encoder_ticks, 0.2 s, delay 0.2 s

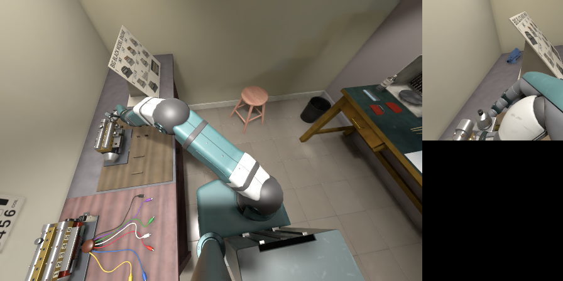R joints -47 58 73 -15 68, 584 616 1091, 1 83 -56, 100 -1 0, 10, tips 15 29 124, 16 65 125, 7 44 70. Torso joints 774. Base. Head -9 60. Camera 6 163 1709, 49 -8 -87, -16 -99 0
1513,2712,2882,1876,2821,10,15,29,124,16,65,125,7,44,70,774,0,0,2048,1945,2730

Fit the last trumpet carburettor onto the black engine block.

1511,2705,2893,1870,2821,0,15,33,123,15,62,125,6,44,69,774,-16,0,2048,1945,2730
